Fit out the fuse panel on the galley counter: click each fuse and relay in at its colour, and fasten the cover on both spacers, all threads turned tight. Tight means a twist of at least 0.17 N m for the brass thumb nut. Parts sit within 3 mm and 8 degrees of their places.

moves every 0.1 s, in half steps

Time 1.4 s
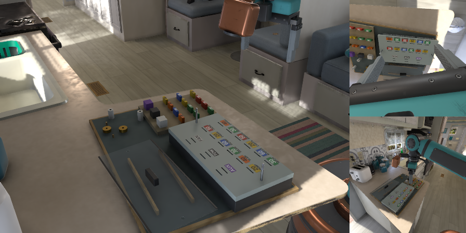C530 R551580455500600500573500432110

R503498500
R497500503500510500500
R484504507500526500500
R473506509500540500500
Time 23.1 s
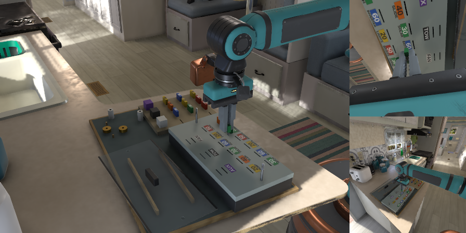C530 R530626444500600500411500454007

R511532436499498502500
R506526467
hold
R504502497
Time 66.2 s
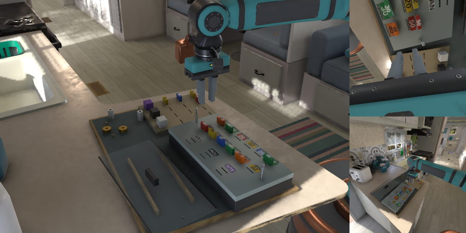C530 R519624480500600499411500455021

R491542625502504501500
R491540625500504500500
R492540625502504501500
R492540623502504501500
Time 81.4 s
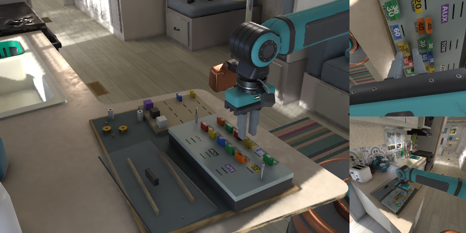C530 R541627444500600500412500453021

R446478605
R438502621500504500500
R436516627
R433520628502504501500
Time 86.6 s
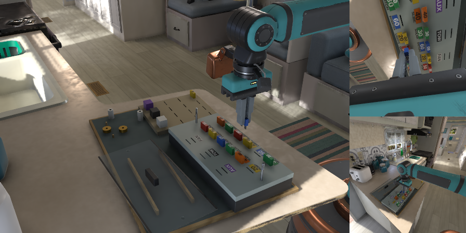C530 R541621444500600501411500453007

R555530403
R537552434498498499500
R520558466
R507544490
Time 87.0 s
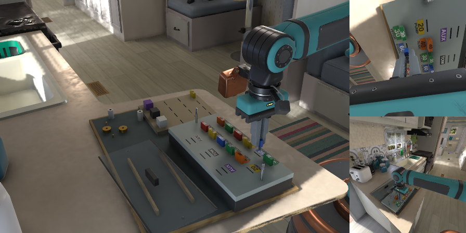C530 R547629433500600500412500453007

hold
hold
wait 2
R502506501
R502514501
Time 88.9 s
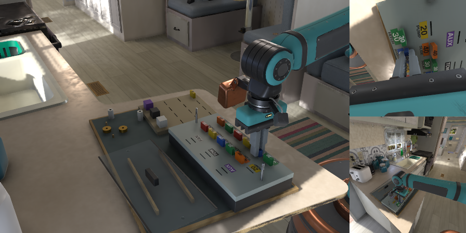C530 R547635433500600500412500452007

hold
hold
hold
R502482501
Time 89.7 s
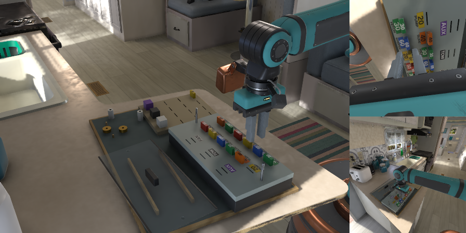C530 R545625439500600500412500453021

R457486618500504500500
R452506629
R452516631
R451518633502502501500
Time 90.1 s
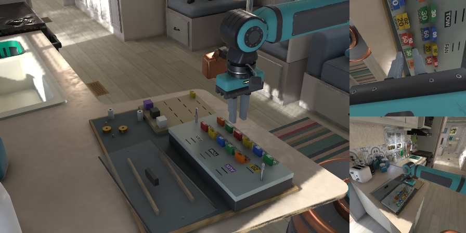C530 R537626459501600499411501454021

R452518633501504503500
R452518633
R451518632502504501500
R452520632
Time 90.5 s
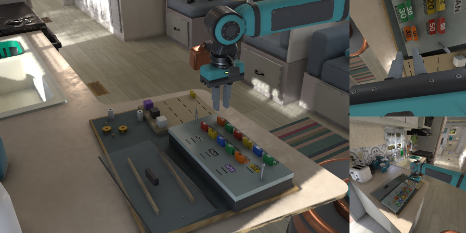C530 R528629481500600499410500456021

R450520632502504501500
R451518632
R451518632
R451518632502504501500
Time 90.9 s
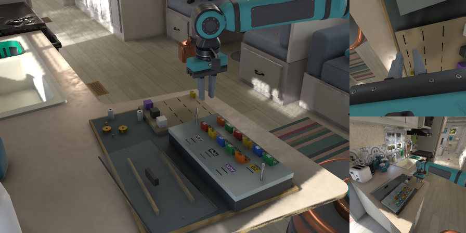C530 R521632500500600499410500457021

R452518630
R457518619
R464516598502502501500
R476512568
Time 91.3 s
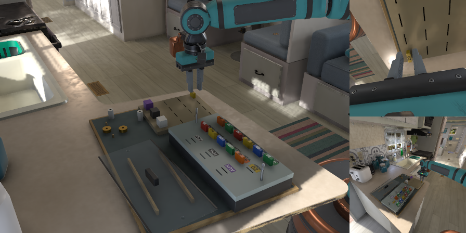C530 R512636522500600500409500459021

R488506536
hold
hold
hold
R503514499
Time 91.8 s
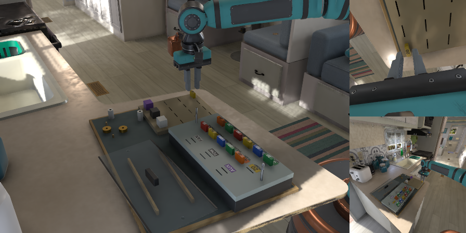C530 R511637525500600500409500459021

R503528499
R503536499
R502530501
R504516502
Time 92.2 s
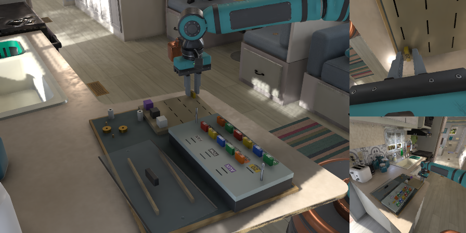C530 R511642525500600500409500459021

R504506502
R504500500
R503498499500500500479
hold
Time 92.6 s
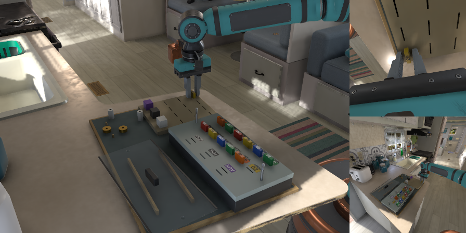C530 R511643525500600500409500459021

hold
hold
R502492501
R503466499
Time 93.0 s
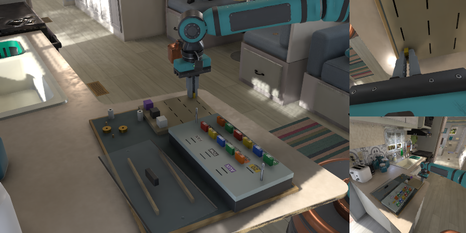C530 R511643525500600500409500459007

R505438494
R513420466
R521420433
R530442399500498500500
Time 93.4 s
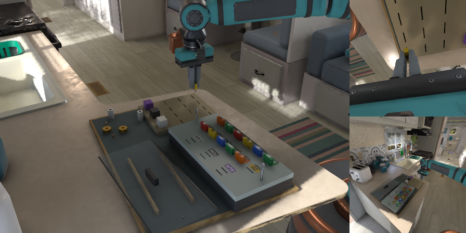C530 R513631519500600500409500459007

R536462380
R538478370498496499500
R541482367
R539484366
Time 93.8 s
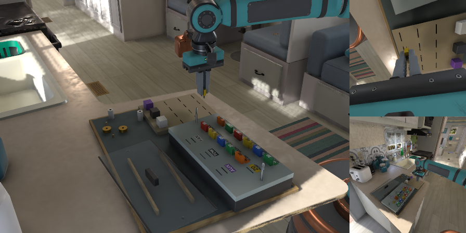C530 R519627497500600501409501457007

R538484366499498502500
R539484366
R539482366500496500500
R539482366498496499500
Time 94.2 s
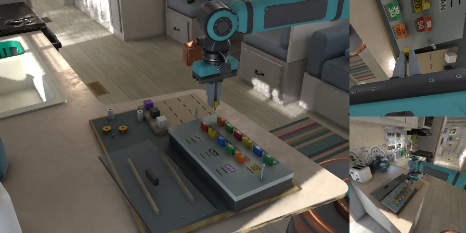C530 R525625475500600501410500456007

R540484366
R541484366
R540484366498498499500
R539484368
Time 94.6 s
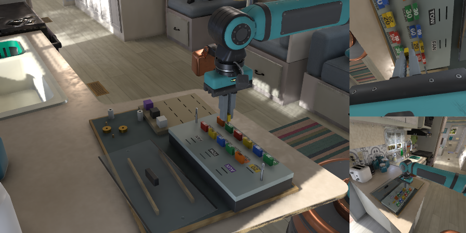C530 R530623455500600501411500455007

R537484367498496499500
R538484367
R539486367
R537506377499498502500
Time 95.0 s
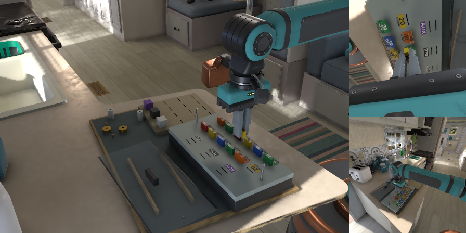C530 R537621430500600500411500454007

R533530393
R524552429498498499500
R512558464498498499500
R504544488
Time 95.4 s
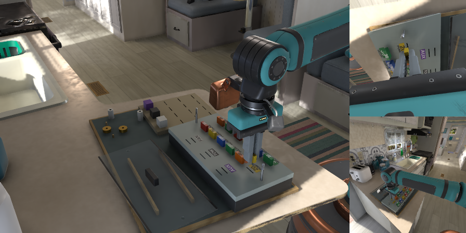C530 R540629419500600500412500453007

hold
hold
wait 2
R502506501
R502514501
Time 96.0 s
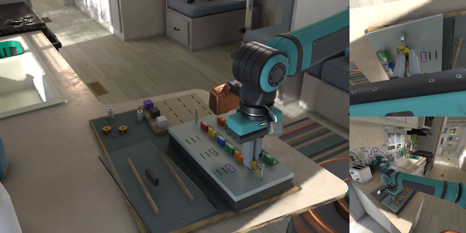C530 R540631418500600500412500452007

R504524502
R504526502
R502528501
R502530501
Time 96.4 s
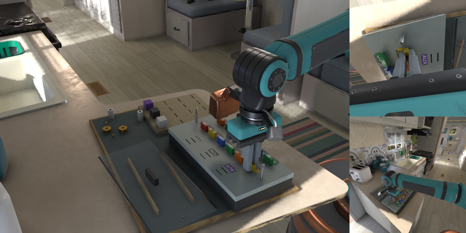C530 R540634419499600499412499452007

R502530501
R502524501
R502508501
R502496501
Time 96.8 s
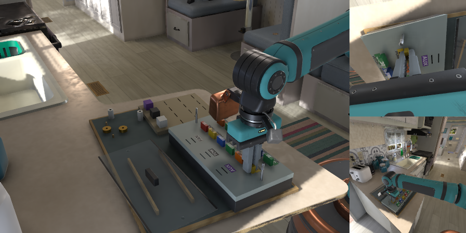C530 R540635419500600500412499452007

R502492501
hold
hold
hold
R504492502500500500514
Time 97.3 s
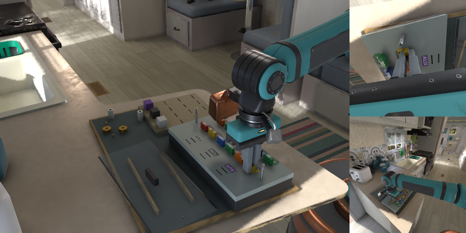C530 R540635419500600500412500452007

hold
hold
hold
R500482500
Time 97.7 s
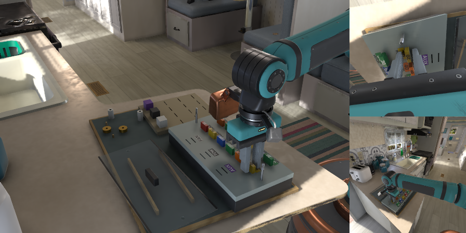C530 R540634419501600500412500452021

R499452502
R488434518499500502518
R466436545500502500500
R441456575
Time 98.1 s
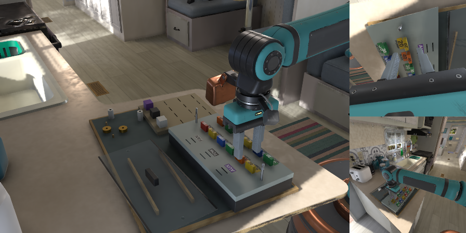C530 R537625423500600500412500453039

R423482593500504500500
R416504603
R415512606500504500500
R415514607502504501500
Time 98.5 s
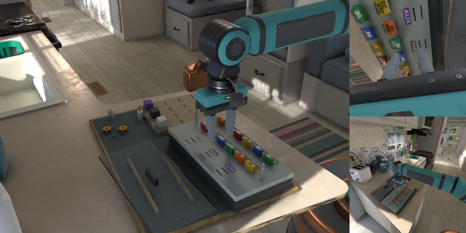C530 R525625437501600500411500454039

R414514606502504501500
R414516607
R415514607501504503500
R415514608
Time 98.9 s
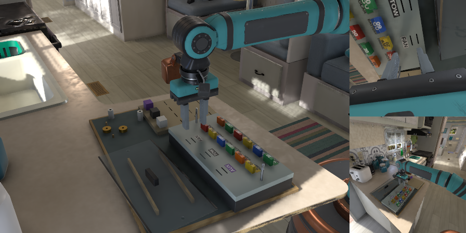C530 R510628455501600500410500456039

R415516605500504500500
R415516603500504500500
R415516604
R428520592501504503500
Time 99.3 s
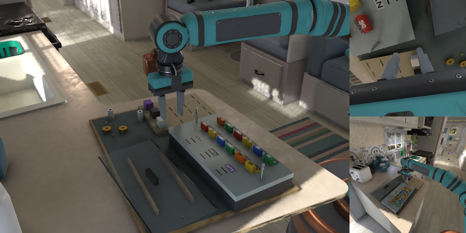C530 R493631474501600499409500458039

R445528571
R467528544
R486518522
hold
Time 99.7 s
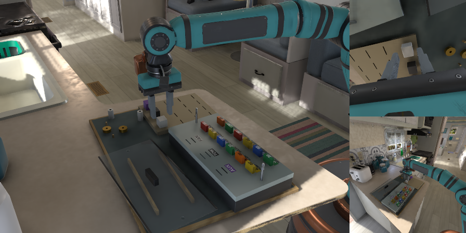C530 R487636482500600500409500459039

hold
R503496499
hold
hold
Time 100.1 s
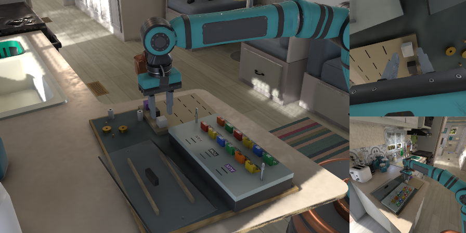C530 R487636482500600500409500459039

hold
R503516499
R503532499
R503542499
R504534500
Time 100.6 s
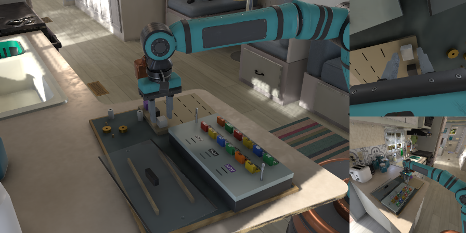C530 R487640482500600500409500459039

R504520500
R504508502500500500500
R502500501
R502498501500500500461
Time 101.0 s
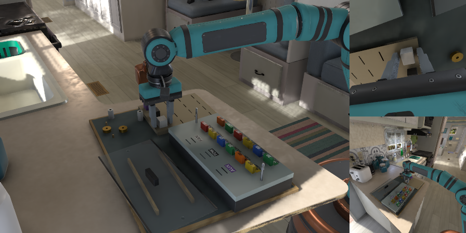C530 R487643482500600500409500459039

hold
hold
hold
R503492499
